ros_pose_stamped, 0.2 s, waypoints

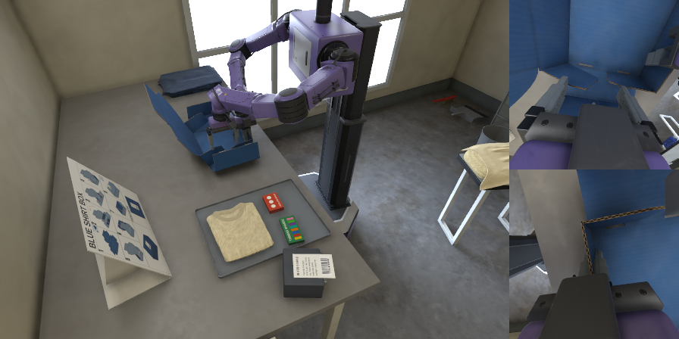R 383 59 29, -4 34 -94, 99 16 1, 7. L 500 139 107, 3 0 -100, -99 -16 -3, 94. Base. Camera 594 1207 894, -15 -73 -66, -97 24 -5
right_pose: {position: {x: 0.3834, y: 0.0590, z: 0.0294}, orientation: {x: -0.636, y: -0.752, z: -0.117, w: 0.128}}
right_gripper: {position: 0.0073}
left_pose: {position: {x: 0.4998, y: 0.1394, z: 0.1067}, orientation: {x: -0.763, y: 0.646, z: -0.011, w: 0.008}}
left_gripper: {position: 0.0940}
base: {forward: 0.0000, left: 0.0000, turn_left: 0.000}

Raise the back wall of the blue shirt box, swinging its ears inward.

right_pose: {position: {x: 0.3827, y: 0.0586, z: 0.0176}, orientation: {x: -0.638, y: -0.751, z: -0.112, w: 0.131}}
right_gripper: {position: 0.0000}
left_pose: {position: {x: 0.4717, y: 0.1339, z: 0.0827}, orientation: {x: -0.766, y: 0.643, z: -0.001, w: -0.001}}
base: {forward: 0.0004, left: 0.0000, turn_left: 0.000}
